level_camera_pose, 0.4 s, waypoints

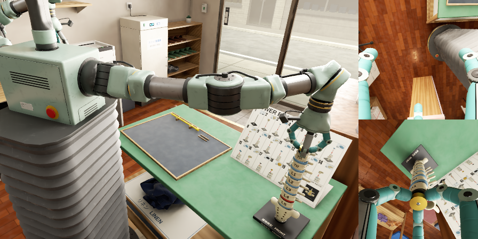R 396 455 624, -1 100 0, 50 1 86, 25, tips 0 -20 133, 18 10 133, -18 10 132. L -578 324 1207, 0 100 0, 94 0 -34, 142, tips 0 82 147, 71 -41 147, -71 -41 147. Base. Camera 778, 2 49 87, 100 -3 0
R599614406499600500550501586025t500500500i500500500m500500500 L356581552500600500594500466142t500500500i500500500m500500500 B500500500

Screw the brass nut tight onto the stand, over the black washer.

R599614406499600500550501586006t500506496i489494493m510494494
